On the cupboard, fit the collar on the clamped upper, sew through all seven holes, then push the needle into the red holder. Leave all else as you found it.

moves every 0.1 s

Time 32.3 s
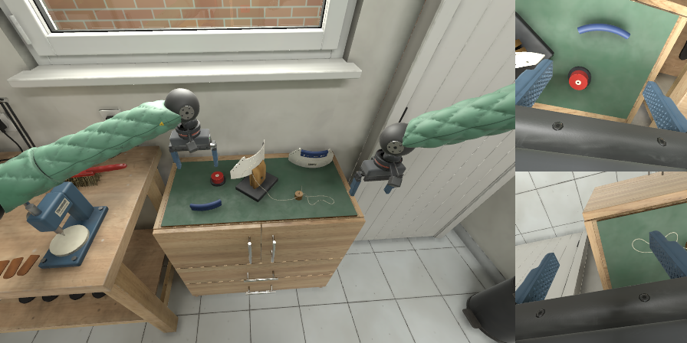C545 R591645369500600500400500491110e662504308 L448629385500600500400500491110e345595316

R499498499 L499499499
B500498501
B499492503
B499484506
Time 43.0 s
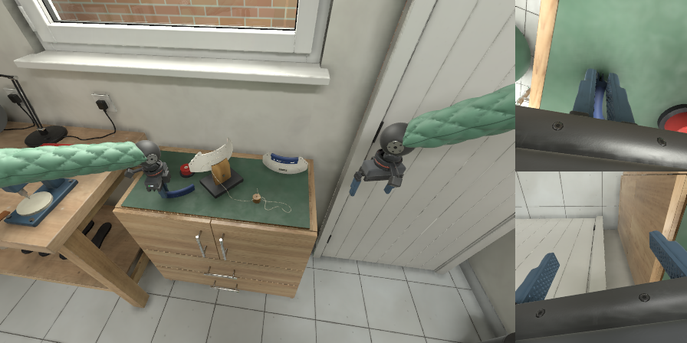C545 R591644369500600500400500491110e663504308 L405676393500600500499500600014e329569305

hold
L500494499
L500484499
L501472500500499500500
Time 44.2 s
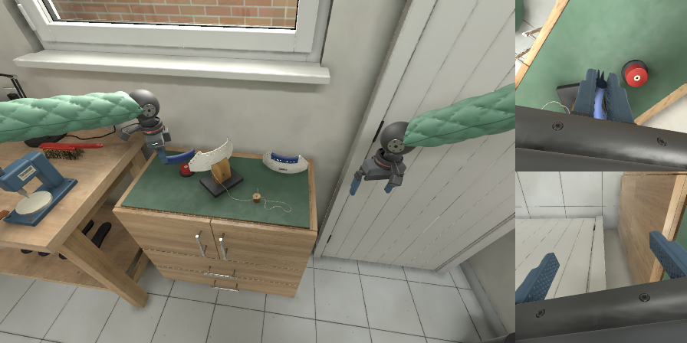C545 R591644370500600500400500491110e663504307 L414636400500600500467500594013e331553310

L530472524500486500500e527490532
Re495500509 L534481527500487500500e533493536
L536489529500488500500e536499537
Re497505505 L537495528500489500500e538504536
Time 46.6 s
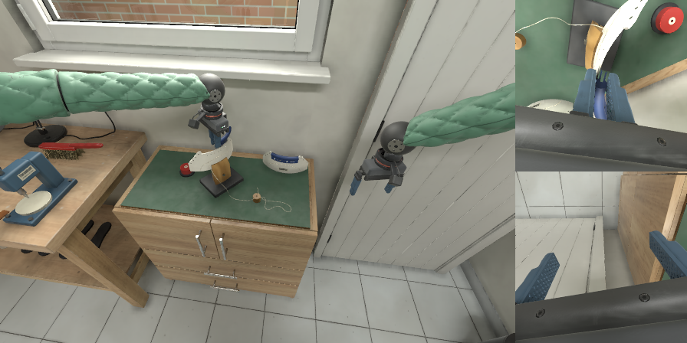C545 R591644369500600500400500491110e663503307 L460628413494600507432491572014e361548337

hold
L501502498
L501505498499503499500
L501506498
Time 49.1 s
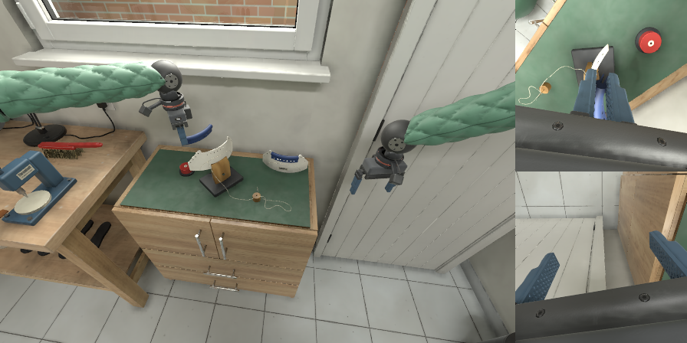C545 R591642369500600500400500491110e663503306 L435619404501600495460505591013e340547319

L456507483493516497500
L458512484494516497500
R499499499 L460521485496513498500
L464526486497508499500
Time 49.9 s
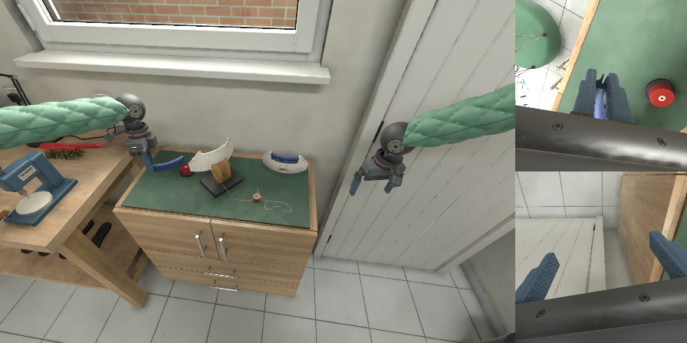C545 R591644369500600500400500491110e663504307 L402643393504598481492519598013e327558303

L479541491499503499500e499519497
L479541492499504499500e501518500
L478540492499503500500e502518501
L479538492500503500500e501517499
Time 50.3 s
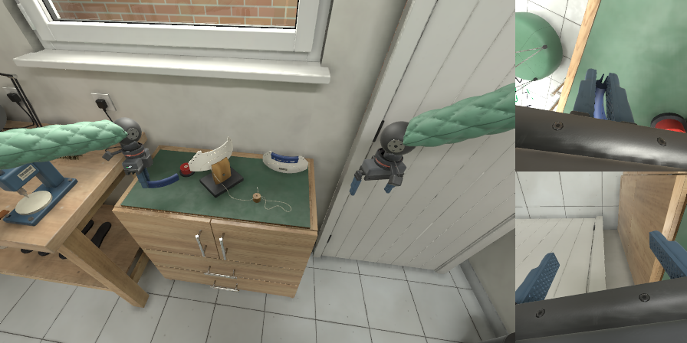C545 R591643369500600500400500491110e663504307 L392661389504598479498521598013e325564300

L483531493500503500500e503514502
L487523494
L495510497500501500500
hold
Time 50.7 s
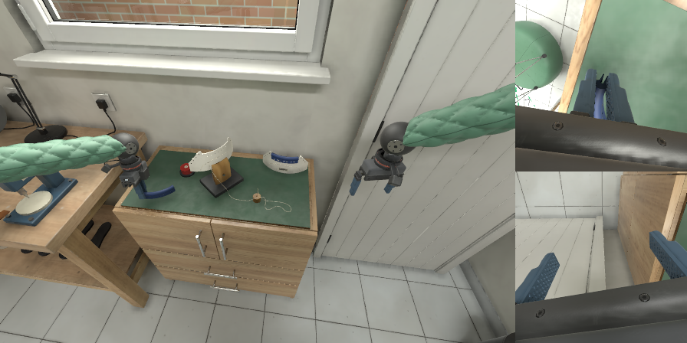C545 R591644369500600500400500491110e663504307 L387672387503598478501522598013e325568299

hold
L500498499
L500499499
L500503499499500499500
L500506499498500499500
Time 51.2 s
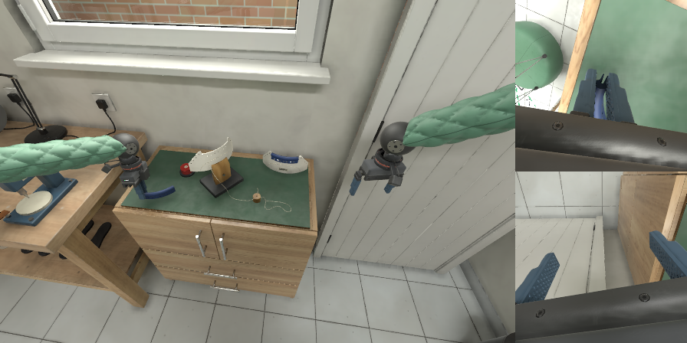C545 R591644370500600500400500491110e663504307 L387673387504597478501522597013e325569299

L500508499498500499500
L500507499498500499523
L500503499
hold
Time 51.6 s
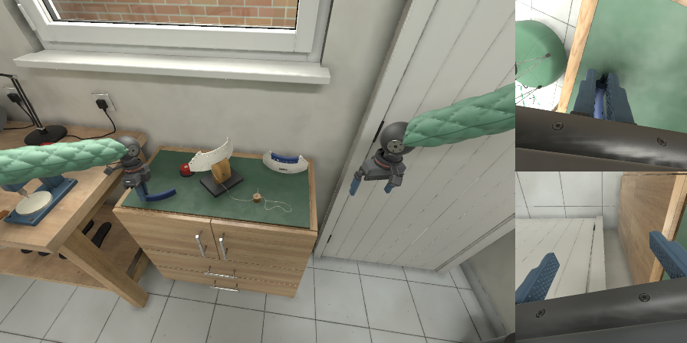C545 R591644370500600500400500491110e663504307 L387676387505597475501525597021e326571300

L500500499
L500497499
L500490499
L500481499500500500509
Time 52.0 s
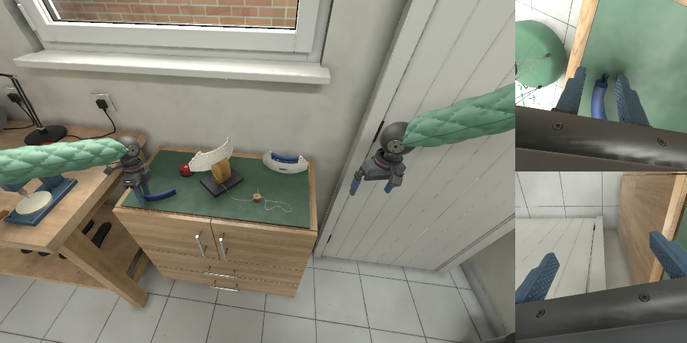C545 R591644369500600500400500491110e663504307 L387675387505597475501525597036e326570300

L502476499501499500500
L504475498502497501500e500491502
L505480498504493502500e499492500
L505486499507489502500e498494498
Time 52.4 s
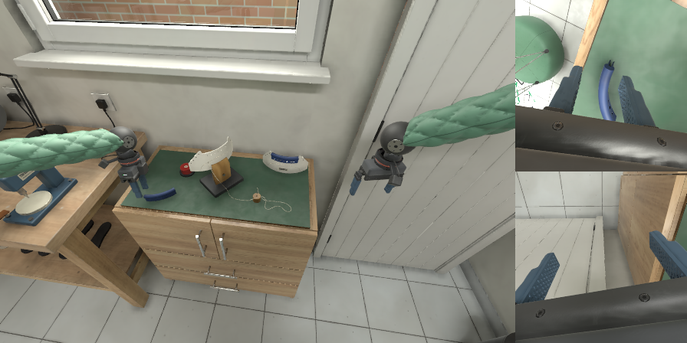C545 R591644369500600500400500491110e663504307 L388666387505597477497523597045e323566297

L506491499509487503500e498498497
L506491499509487503500
L507491499509487503500
L507492499508488503500
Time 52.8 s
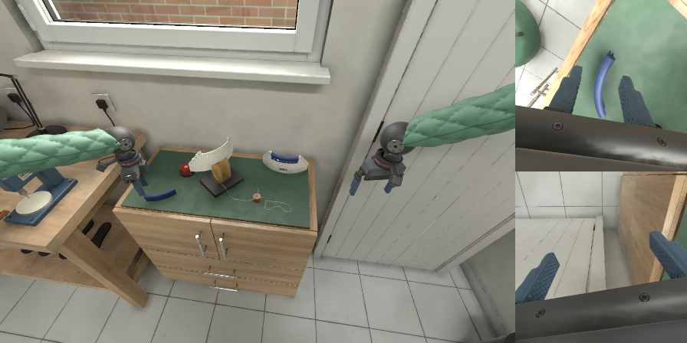C545 R591644370500600500400500491110e663504308 L391662387503600493475508597045e321564293

L505493499506490503500
L503495498504493502500
L502497499
L501498499501499500500
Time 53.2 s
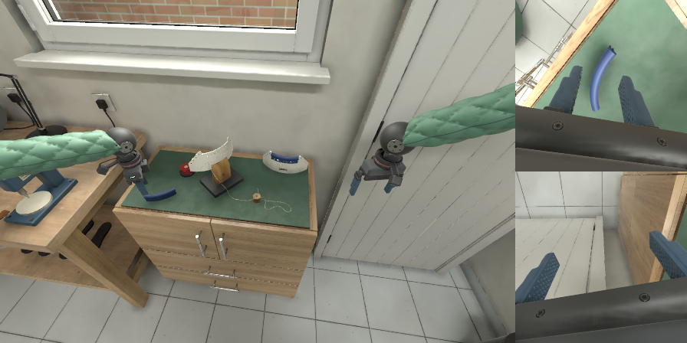C545 R591644370500600500400500491110e663504308 L393660387500600499465501594045e320564292

hold
hold
L507507501
L514515504500501500500
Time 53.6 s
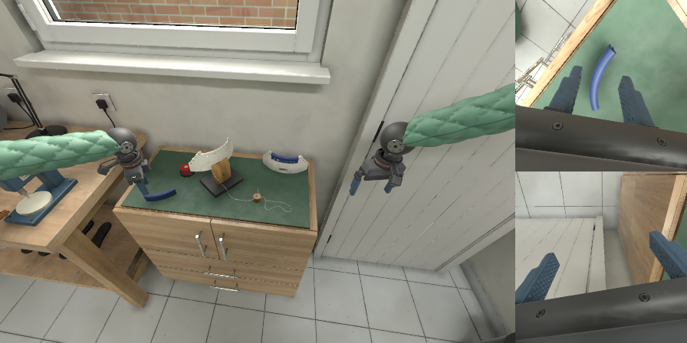C545 R591644370500600500400500491110e663504308 L393660387500600500464500593045e320564293

L519523506e516510525
L519527506
L513526504
L505521500
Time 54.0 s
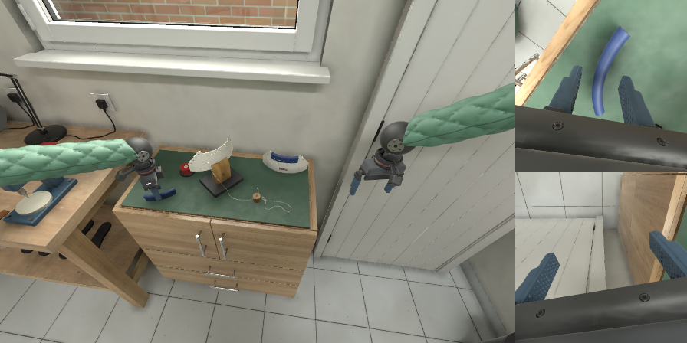C545 R591644370500600500400500491110e663504307 L401672390500600499465501594045e325569300

L500510499
L499502498
hold
L500499499500501500460
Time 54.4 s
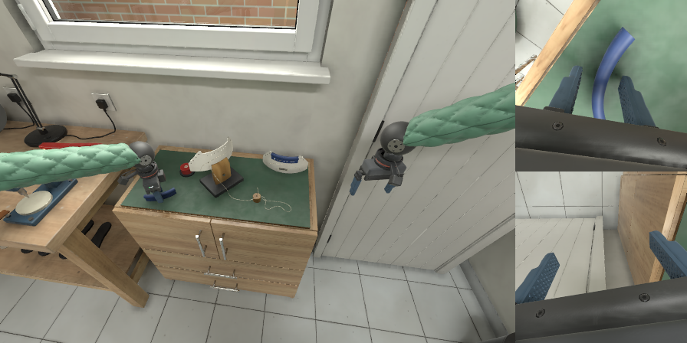C545 R591643369500600500400500491110e663504307 L401675390500600500465500594045e326570301

L500499500500501500460
L500499499500500500460
L500498499500500500480
L500497499
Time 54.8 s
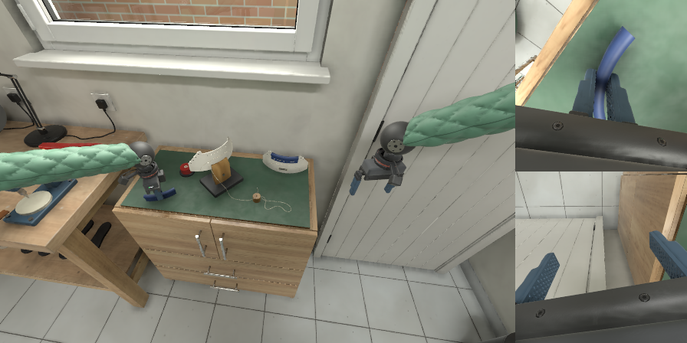C545 R591644370500600500400500491110e663504307 L401675390500600500466500594015e326570301

L500488499
L500477499501499500500
L503464502501498500500e501486504
L506454504500496500500
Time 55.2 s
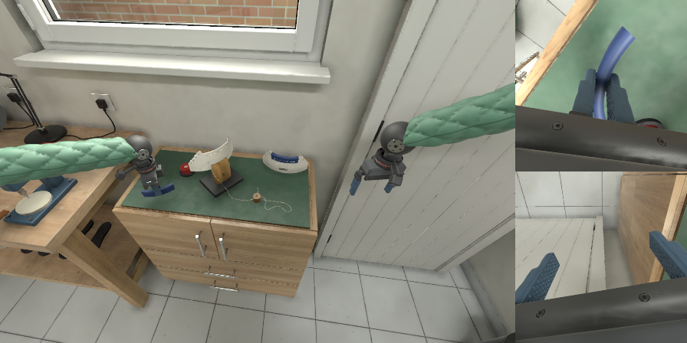C545 R591643369500600500400500491110e663504307 L401669390500600500465500594015e325566300

L510448508499494500500
L513449509499493500500
L515450511500492500500e510484516
L516452512500492500500e512483518
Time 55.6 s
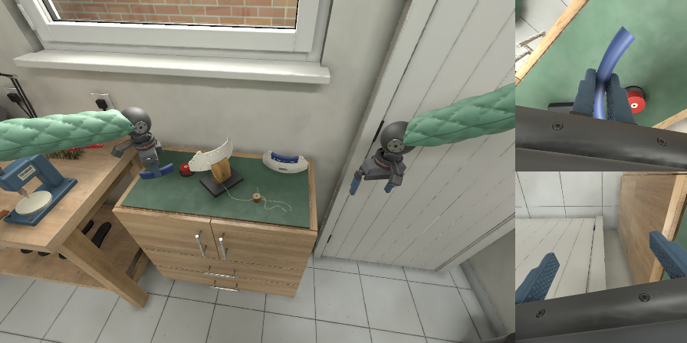C545 R591643370500600500400500491110e663503307 L407644395500600500455500589015e326558302

L520455515500492500500e516485523
L526460520500491500500
L532470525500492500500
L536477529500493500500
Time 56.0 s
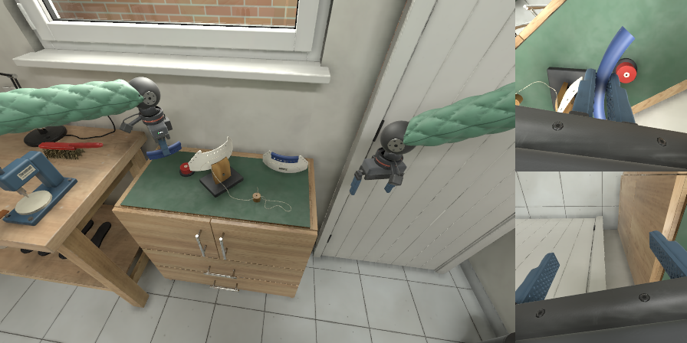C545 R591643370500600500400500491110e663503307 L418627404500600500444500583015e333552312

L538487530500494500500e537496540
Re496501508 L539493530500495500500
L540496530501495500500
L538497529501495499500
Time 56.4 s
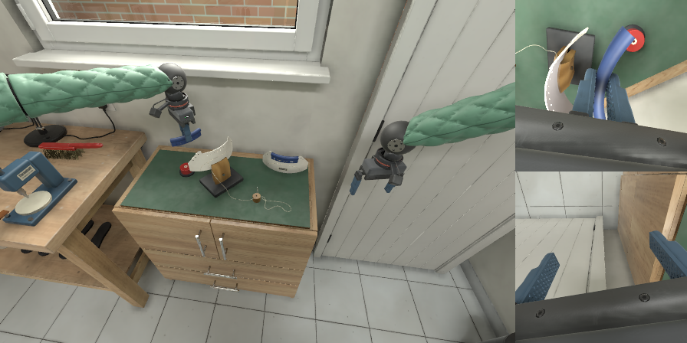C545 R591644369500600500400500491110e662504307 L436624418500600499437501578015e348550328

L529500522500496499500
L520499515500497500500
L509499506
L502498501
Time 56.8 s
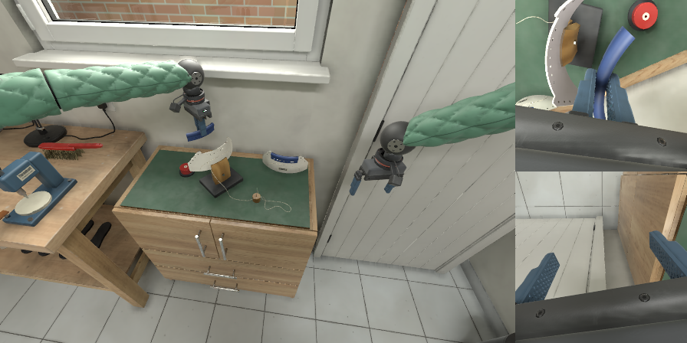C545 R591644369500600500400500491110e662503306 L445624425500600499434501575015e357551335

L498498499501500499500
hold
hold
hold
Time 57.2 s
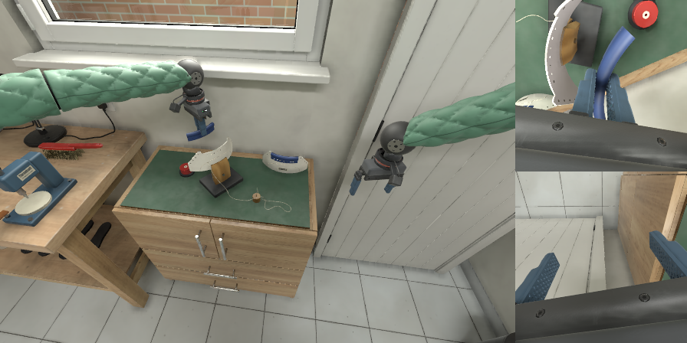C545 R591643369500600500400500491110e663503307 L445624426501600500434501575015e357551335

hold
L498499499
hold
hold
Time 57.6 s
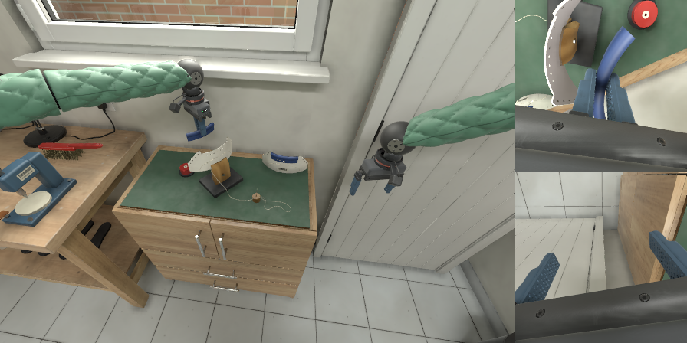C545 R591644369500600500400500491110e662503307 L445624426501600500434501575015e357551335

hold
L504498493
L511498487500500501500
L520498480501499501500
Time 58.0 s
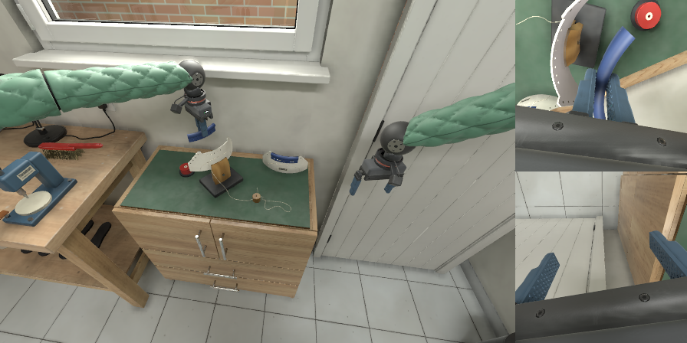C545 R591643369500600500400500491110e663503307 L447624424500600500434501575015e357551335

L526498475501499501500
L525501475e510501507
L520504480
L511508488500500500500
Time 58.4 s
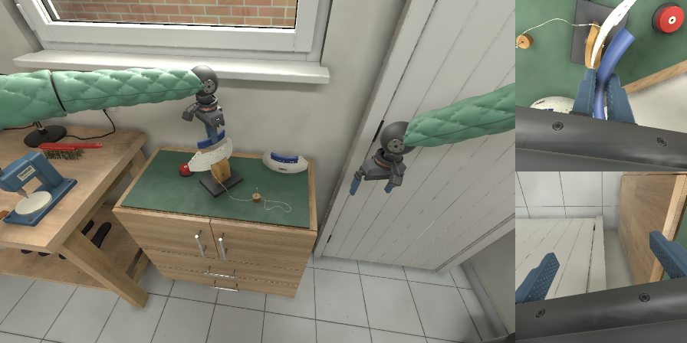C545 R591644369500600500400500491110e662503307 L458625414499600501433499574015e359551336

L503512494
L499508498
hold
hold
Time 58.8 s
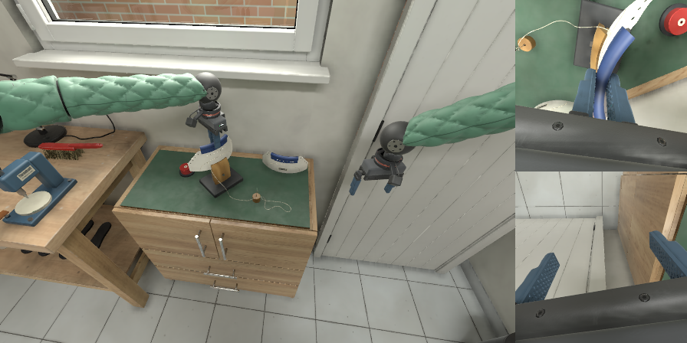C545 R591644369500600500400500491110e662503307 L459629413499600501433499574015e360553336

hold
hold
hold
L499501499
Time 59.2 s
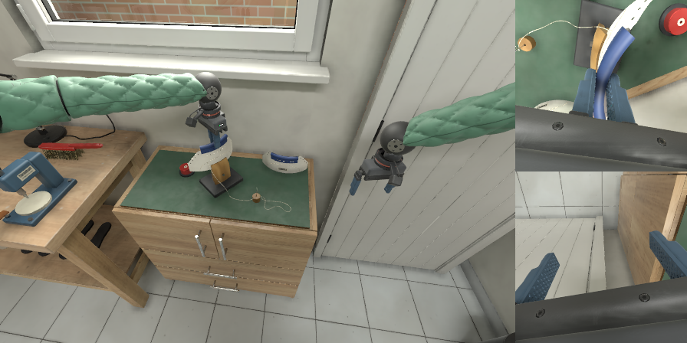C545 R591644369500600500400500491110e662503307 L459629413499600501433499574015e359553337

L499503499
L500504499
L500504499
L499504499501499500500
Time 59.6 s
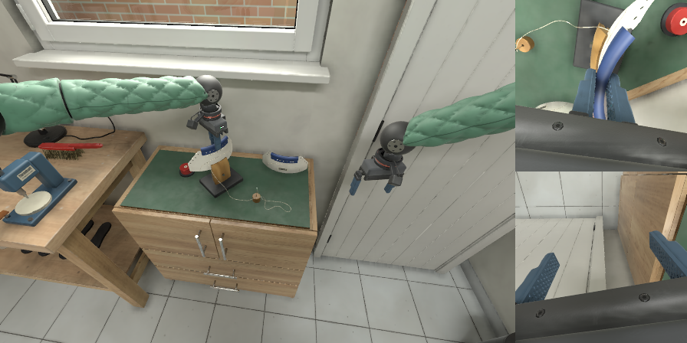C545 R591644369500600500400500491110e662503307 L460631413499600501433498574015e360554337

L499505499
L499506499
L499505499
L499504499
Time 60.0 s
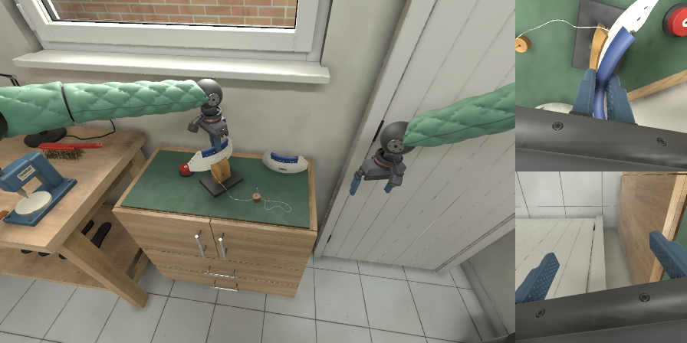C545 R591644369500600500400500491110e662503307 L459634413499600501432498574015e360555337

L499503499
hold
hold
L499499499500500500519
hold
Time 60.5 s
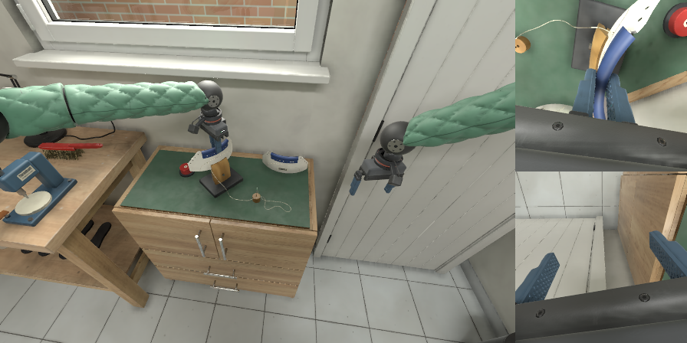C545 R591644369500600500400500491110e662503307 L459635413499600501432498574015e360556337

hold
hold
L499498499
L499491499e505496504
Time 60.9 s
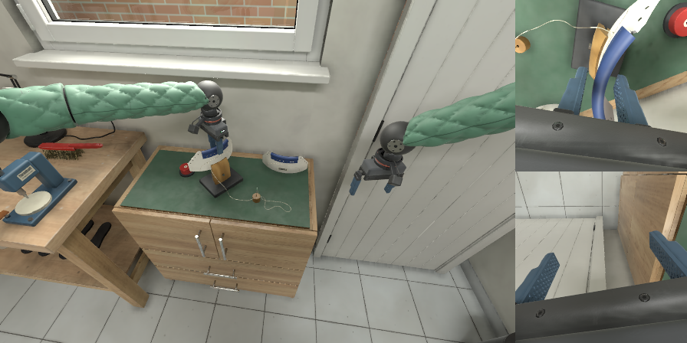C545 R591644369500600500400500491110e662503307 L459635413499600501432498574034e360556337

Re496502508 L500482499
L502476496501505501500
L506473493503511504500
L511481488506519507500
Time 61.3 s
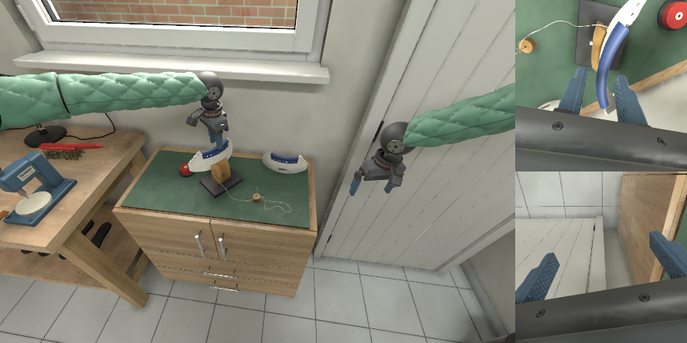C545 R591644369500600500400500491110e662504307 L461626412496600504438495579034e361550337

L516490486509527510500
L518498484510530512500
L519500484509530512500e517489510
L518501485509531512500e518490510
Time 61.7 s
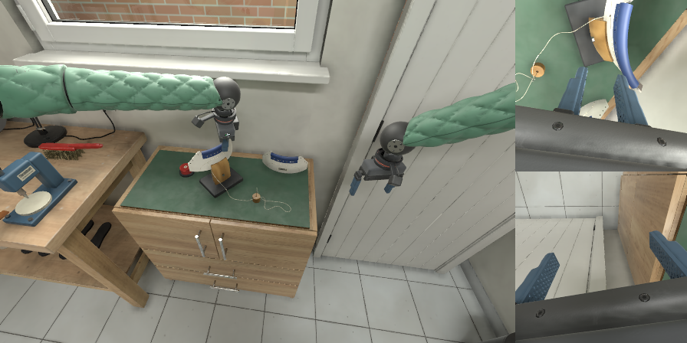C545 R591644369500600500400500491110e662503307 L469624406485596522480476595034e365543340

L519502485510532512500e517490509
L520506483509530514500
L521511481507528517500
L523519480506527519500
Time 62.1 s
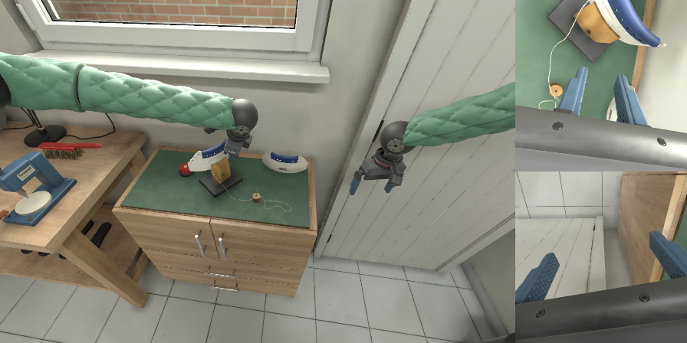C545 R590643369500600500400500491110e662503307 L477626400480590540524465590034e374538344

L525526479505526522500
L525530479505525524500e557498524
L524531479505524523500e559499522
L524530479505524523500
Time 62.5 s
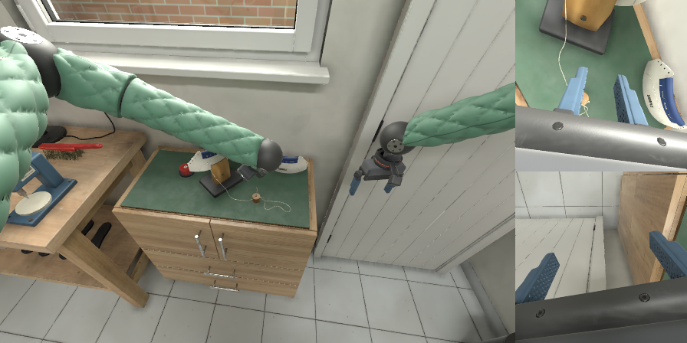C545 R590644369500600500400500491110e661504307 L489641390470575559572477566034e395537353

L524530479505524523500
L519524483504519518500
L513517487503513513500
L507509492501508507500
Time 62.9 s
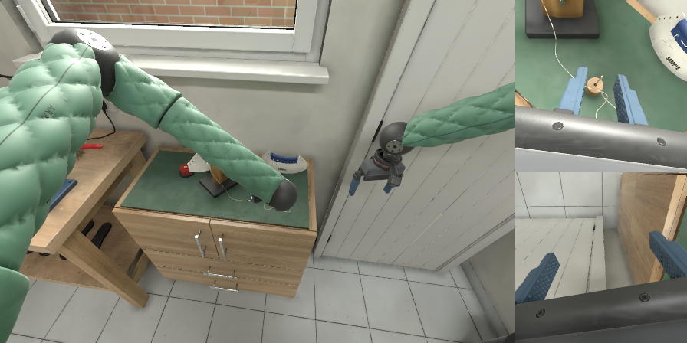C545 R590644369500600500400500491110e661503308 L497652383470562572592498540034e417538359

L502502497500503502500
hold
hold
L499503503500500501486
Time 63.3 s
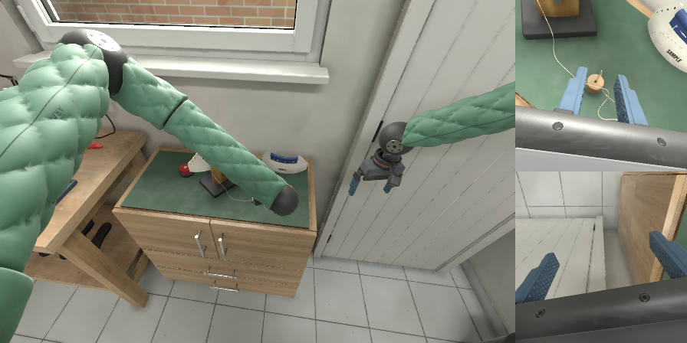C545 R590644369500600500400500491110e661503308 L498653383471562573593500537034e419538359

L498508507
L496512511501499501500
L495513513501499502500e499521502
Re498504505 L495512512e492525501
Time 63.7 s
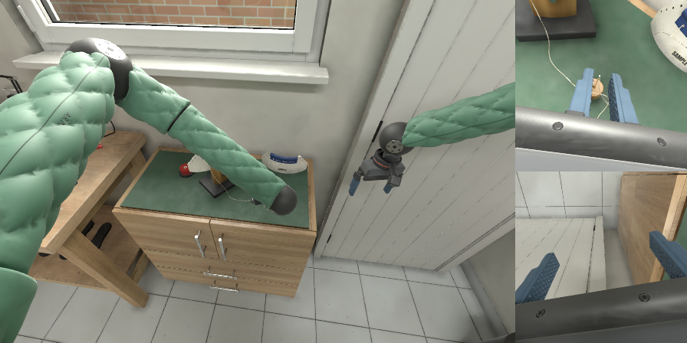C545 R590644369500600500400500491110e661503308 L497658387469560573592502538020e419543360

L494508508e490521500
Re498505504 L496503503e494513500
hold
hold
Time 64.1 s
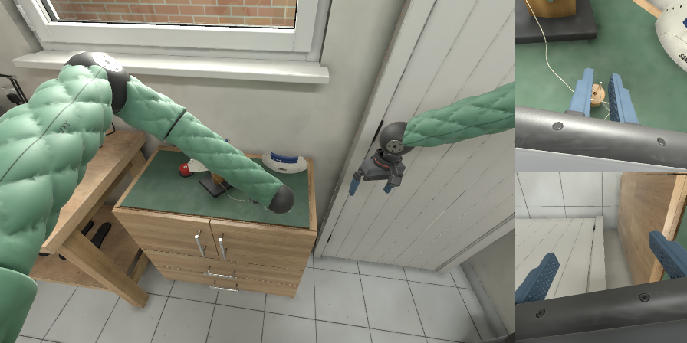C545 R590644369500600500400500491110e661503307 L496661390468560573592503538020e416548359

hold
L500499499500500500480
hold
hold
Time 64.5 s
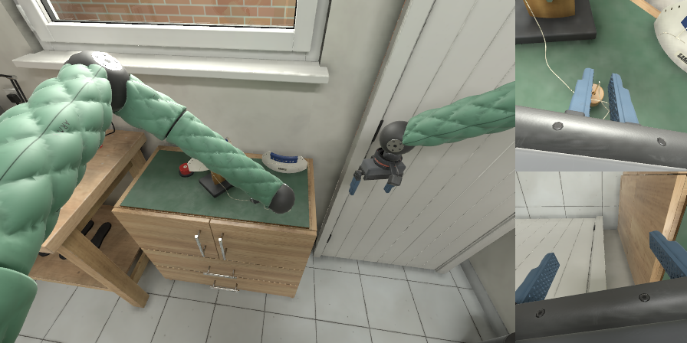C545 R590643369500600500400500491110e661503307 L496661390468560573592503538020e416547359

L498499499
hold
hold
hold
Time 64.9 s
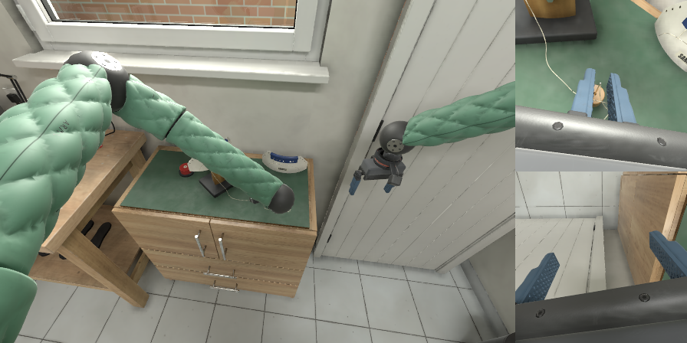C545 R590643369500600500400500491110e661503307 L496661390468560573592503538005e416547359

hold
hold
hold
L500489499
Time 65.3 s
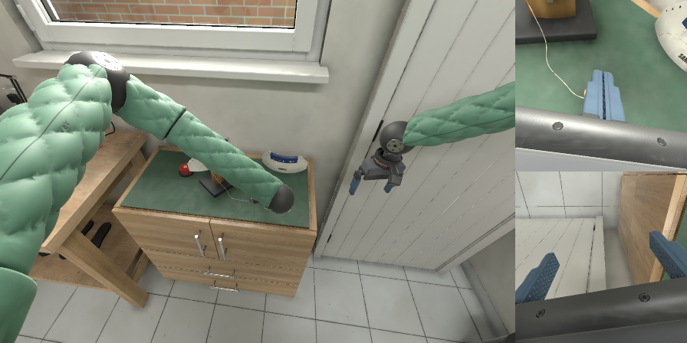C545 R590643369500600500400500491110e661503307 L496661390468560573592503538001e416547359

L500479499500499499500
L497475497501496495500
L494475496504492490500
L488479494507483481500
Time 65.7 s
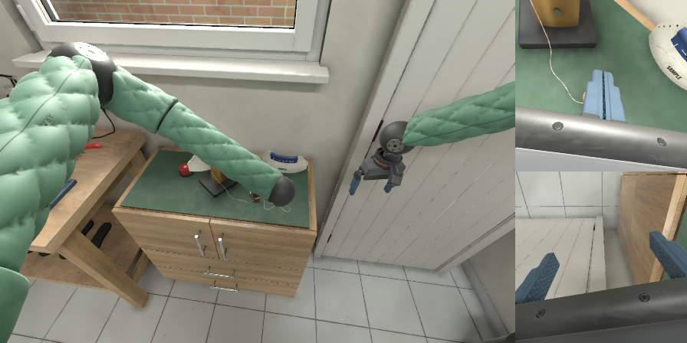C545 R590643369500600500400500491110e661503307 L495651390468561573590495544001e410543358

L484484492509475472500e464523493
Re498504506 L482487491510472469500e460530490
L482487491511471468500e459533488
L482489490511472469500
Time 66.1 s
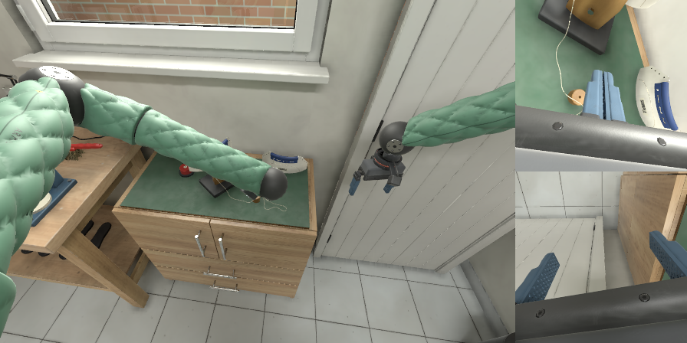C545 R590644369500600500400500491110e661503307 L489646387468565569560458568001e392555354

L483486492511471469500
L483489492511471469500
L481491493511471469500
L481493495510471470500e470533480
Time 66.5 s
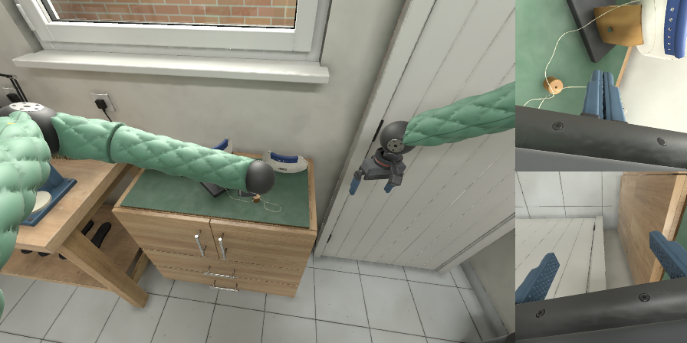C545 R590643369500600500400500491110e662503307 L482641383470569566499431572001e375570345

L481494495510469471500
L481494496510468472500
L481496497509468472500
L481496497509467471500e481535477
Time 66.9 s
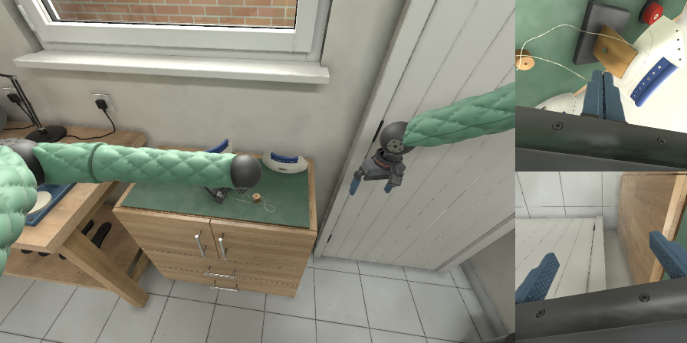C545 R590644369500600500400500491110e662503307 L473638382471573561433439541001e364586335

L481497497510468472500e483532477
L482497499510468473500e484531477
L481498501509468472500e486531476
L483498506508472476500e489527479
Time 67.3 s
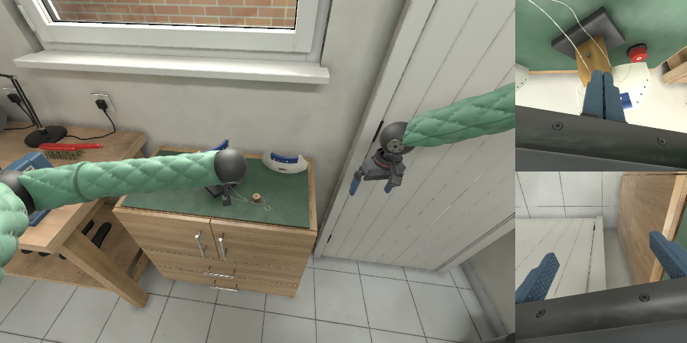C545 R591644369500600500400500491110e662504307 L466638382473577558406467499001e356599325

L484499511507475480500e493521484
L487498515505480484500
L490499516504486488500
L495499510503492494500
